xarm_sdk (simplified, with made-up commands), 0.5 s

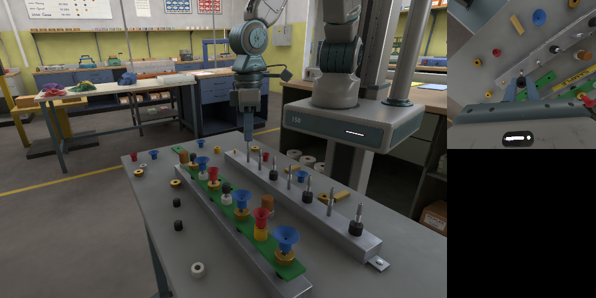R 466 -8 109, 0 0 -100, 66 75 0, 18. Base. Camera 887 412 326, -58 -72 -40, -77 64 -4
arm.set_servo_cartesian([465.6, -8.2, 108.8, 179.9, 0.0, 138.6])
arm.set_gripper_position(143)
base.move(0.0, 0.0, 0.0)

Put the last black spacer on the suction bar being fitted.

arm.set_servo_cartesian([465.2, -7.9, 82.5, 179.8, 0.1, 138.7])
arm.set_gripper_position(113)
base.move(-0.2, 0.0, 0.0)
